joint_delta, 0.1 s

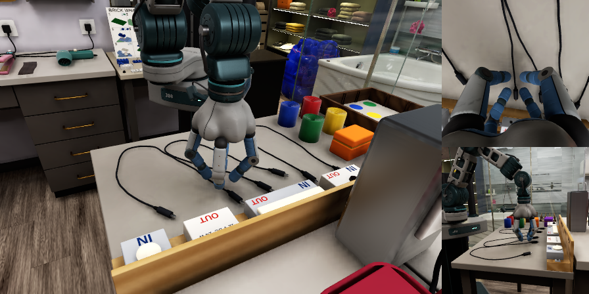R joints 2 -44 23 112 0 45 -57, 494 238 38, 0 0 -100, -17 99 0, 33, tips 0 -26 158, 26 0 157, 0 26 157, -26 0 157. Torso joints 576. Base. Camera 908 334 360, -83 -20 -53, -26 96 5

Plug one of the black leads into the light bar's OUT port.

R493507513483500505500501t500500500i500500500m500500500r500500500 B500500500
